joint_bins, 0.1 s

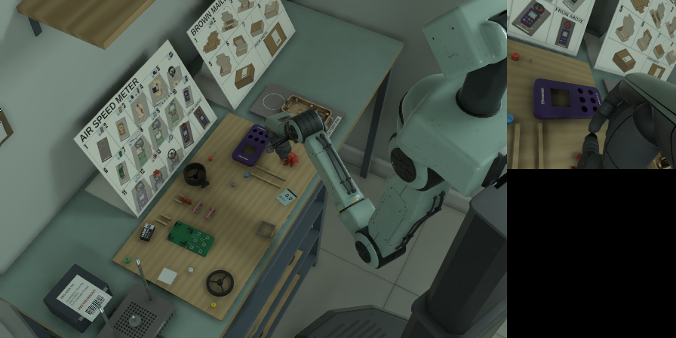R joints 7 1 111 -4 -75 6, 576 -58 836, 0 0 -100, 97 -24 0, 1, tips 22 40 129, 24 69 131, 8 52 80, -14 50 72. Torso joints 665. Base. Camera -284 667 2288, 47 -35 -81, -61 -79 -1

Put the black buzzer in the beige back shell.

141 136 117 146 129 99 1 128 128 128 128 128 128 128 128 128 128 129 126 128 128 128 128
